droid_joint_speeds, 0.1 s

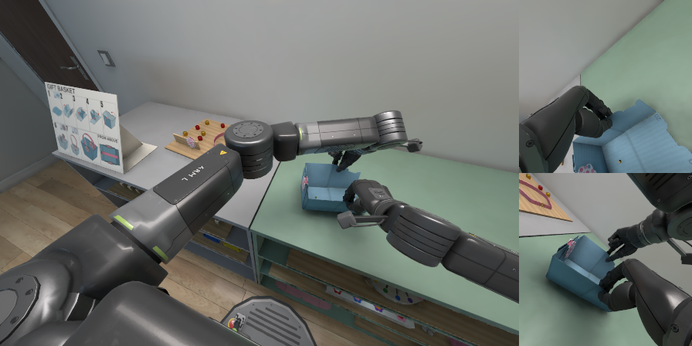R joints 71 48 -79 134 24 -76 72, 445 -101 87, 30 9 -95, 91 26 31, 0, tips 16 40 124, 25 50 125, 8 51 125, -10 40 63, -21 39 57. L joints 90 -8 -87 55 52 -93 74, 585 -62 86, -12 15 -98, -96 -27 8, 0, tips 14 -40 124, 23 -50 126, 4 -51 125, -10 -40 63, -21 -39 56. Torso joints 280. Base. Head 22 44. Camera 94 28 510, 63 27 -73, 37 -93 -2

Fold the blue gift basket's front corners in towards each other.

[-0.01, -0.01, 0.00, 0.01, -0.01, -0.02, 0.01, 1.00, 0.000, 0.000, 0.000, 0.000, 0.000, 0.000, 0.000, 0.000, 0.000, 0.000, 0.000, 0.000, 0.000, 0.000, 0.000, 0.00, 0.00, 0.00, 0.00, 0.00, 0.00, 0.00, 1.00, 0.000, 0.000, 0.000, 0.000, 0.000, 0.000, 0.000, 0.000, 0.000, 0.000, 0.000, 0.000, 0.000, 0.000, 0.000, 0.000, 0.000, 0.000, 0.00, 0.00, 0.00]
